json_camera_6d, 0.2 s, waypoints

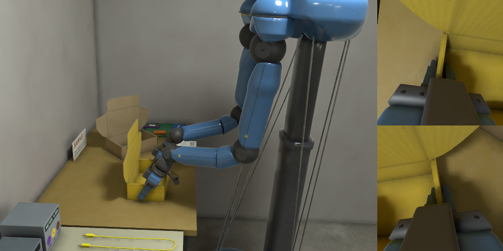R -184 212 1641, -57 73 36, 5 -41 91, 16. L -197 293 1421, -56 79 26, 7 -26 96, 22. Base. Camera 798, 4 -94 -34
{"right": {"position": [-0.184, 0.212, 1.641], "rotation": [-0.817, -0.543, -0.194, 0.055, -0.408, 0.912], "gripper": 0.016}, "left": {"position": [-0.197, 0.293, 1.421], "rotation": [-0.824, -0.560, -0.093, 0.071, -0.264, 0.962], "gripper": 0.022}, "base": [0.000, 0.000, 0.000]}

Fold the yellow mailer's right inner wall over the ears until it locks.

{"right": {"position": [-0.182, 0.228, 1.646], "rotation": [-0.811, -0.549, -0.204, 0.061, -0.425, 0.903], "gripper": 0.014}, "left": {"position": [-0.197, 0.299, 1.423], "rotation": [-0.819, -0.565, -0.101, 0.061, -0.260, 0.964], "gripper": 0.022}, "base": [0.000, 0.000, 0.000]}
